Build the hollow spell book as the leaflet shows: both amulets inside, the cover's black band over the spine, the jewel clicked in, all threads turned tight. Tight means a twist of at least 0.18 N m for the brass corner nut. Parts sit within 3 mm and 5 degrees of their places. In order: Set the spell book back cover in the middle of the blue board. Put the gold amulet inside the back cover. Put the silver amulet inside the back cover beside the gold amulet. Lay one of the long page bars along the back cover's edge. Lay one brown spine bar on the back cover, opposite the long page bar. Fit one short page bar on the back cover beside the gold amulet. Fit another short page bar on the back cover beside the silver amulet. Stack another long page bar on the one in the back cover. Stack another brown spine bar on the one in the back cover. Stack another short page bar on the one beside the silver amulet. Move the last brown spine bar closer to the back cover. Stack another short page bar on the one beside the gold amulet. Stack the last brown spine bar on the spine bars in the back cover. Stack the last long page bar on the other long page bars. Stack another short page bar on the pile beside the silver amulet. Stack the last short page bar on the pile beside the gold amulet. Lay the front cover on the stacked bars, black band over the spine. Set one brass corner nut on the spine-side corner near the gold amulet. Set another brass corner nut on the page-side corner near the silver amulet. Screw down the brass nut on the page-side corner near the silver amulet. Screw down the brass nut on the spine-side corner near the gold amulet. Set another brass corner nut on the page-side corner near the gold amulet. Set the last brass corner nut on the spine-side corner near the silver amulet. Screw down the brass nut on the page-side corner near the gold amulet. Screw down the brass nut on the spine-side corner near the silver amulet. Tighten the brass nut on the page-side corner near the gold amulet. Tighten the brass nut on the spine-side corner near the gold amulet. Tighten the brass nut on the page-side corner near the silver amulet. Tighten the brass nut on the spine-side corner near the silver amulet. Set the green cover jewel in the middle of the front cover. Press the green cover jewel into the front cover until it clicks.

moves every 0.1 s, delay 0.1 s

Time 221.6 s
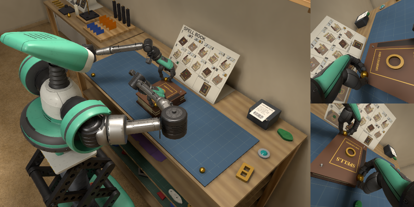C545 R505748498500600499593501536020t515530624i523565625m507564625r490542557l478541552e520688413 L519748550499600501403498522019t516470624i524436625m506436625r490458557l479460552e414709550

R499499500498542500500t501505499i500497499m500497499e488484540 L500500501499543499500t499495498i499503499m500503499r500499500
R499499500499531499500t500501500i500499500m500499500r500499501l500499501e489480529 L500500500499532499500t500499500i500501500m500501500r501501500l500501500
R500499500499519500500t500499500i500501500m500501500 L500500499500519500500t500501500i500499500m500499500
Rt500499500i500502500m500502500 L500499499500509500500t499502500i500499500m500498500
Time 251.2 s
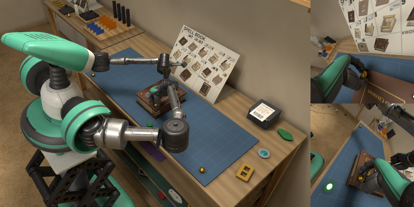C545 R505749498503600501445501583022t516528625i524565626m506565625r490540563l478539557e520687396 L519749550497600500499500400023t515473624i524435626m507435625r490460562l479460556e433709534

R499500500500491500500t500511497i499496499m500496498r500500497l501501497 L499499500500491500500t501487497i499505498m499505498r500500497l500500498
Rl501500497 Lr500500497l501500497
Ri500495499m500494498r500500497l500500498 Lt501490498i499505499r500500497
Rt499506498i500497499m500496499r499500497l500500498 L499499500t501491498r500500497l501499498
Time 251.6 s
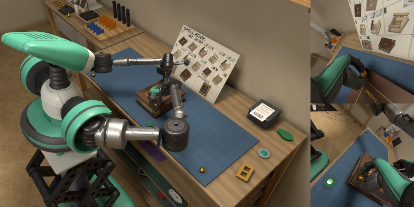C545 R505749498503600502435501576019t516531624i523563625m506565625r491540562l479539556e521689398 L519749550497600499511500401019t515470624i524436625m506436625r490460562l479461556e437707529

R500499500500502499500l500500498 L499499500500503500500l500500498
R500499500500509499500r500501497l500501498 L499499500500510500500r500500497l500500498e492500510
R500499500500519500500l500501498 L499499500500519500500r500499497l500500498
R500499500499530500500 L500499500500530500500
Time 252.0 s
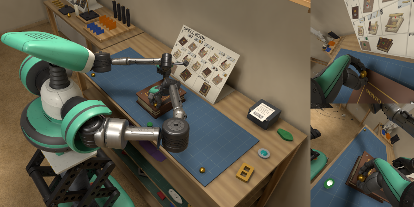C545 R505749498504600501440501580019t516530624i524563625m506565625r490540559l479540554e521689397 L519749550497600500504500400019t515470624i523436625m506436625r491460559l479460554e436707531

R499500499499537500500r500501499l500501499 L500500499500537500500
R499499499500540499500t502507498m500495498r499501499l500501499 L499499499500539500500i499506498r499499499l500499499
R499499500500540500500t502508498m500494498r499501499 L499499500500540500500e470502526
R500500500499541500500t502509498i499497499r499501499l500501499 L500500500500541500500
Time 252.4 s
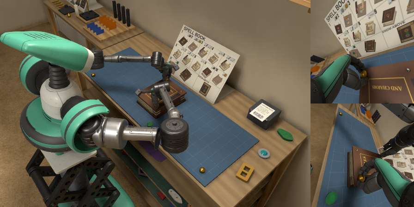C545 R505749498504600499493502600019t515531624i524563625m506566625r490542557l478541552e520684393 L519749550497600502449500414019t516470624i523436625m506436625r490458557l479460552e425710542

R500500500499545500500m500493498r500501499 L500500500499544500500t499491498r500499499l500499499
R500500499499549499500i499496499 L499500500499548500500
R500500499499551499500 L499500500499551500500
R500500499499552499500 L500500500500551500500
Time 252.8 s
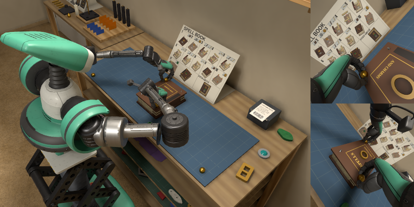C545 R505749498502600497556502583018t515531624i523563625m506566625r490543556l478542551e520683398 L519749550498600503407499465019t515470624i523436625m506436625r490457556l478458551e414711550

R500500500499552499500e497501548 L500500501500550500500
R500499499499551499500 L500500501499550500500
R500499499498550500500 L500500501499550500500
R499499499498549500500t501507498m500494497e488499544 L500500500499549500500t499492497i500504499m501501499
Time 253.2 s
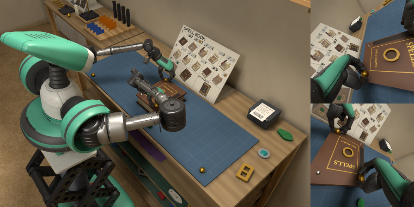C545 R505749498499600497598501522018t516531624i523563625m506565626r490543556l478542551e519684417 L519749550501600504407499537018t515470624i523435625m506438624r490457556l478458551e413710550

R499499499499539500500t500503499i500499500m500498499e488487534 L500500499499540500500t500497499i500502500m501500500
R499499499499526499500t500499500i500501500m500501500e490486523 L499500499499527500500t500501500i500501500m500499500
R499499499500508500500t500499500i500502500m500501500 L499500499500508500500t500502501i499500500m499498501
R499499500500491500500t500499500i500502500m500502500e501493495 L499500499501491501500t500502500i500499499m499497500
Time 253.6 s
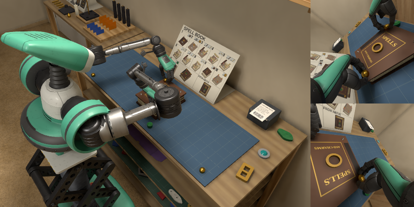C545 R505749498498600496596501473021t515530624i524564625m507567626r490543556l478542551e515682431 L519749550503600501436501577020t515470624i523434625m506437624r490457556l478458551e426705542

R500500500500473500500t500499500 L499500500501472501500t500502500i500499500
R500500500500457501500i500501500 L500500500500457500500i500499500
R499500499500450501500 L499500499500451499500
R499500499501450501500 L500500498500450499500e477510511
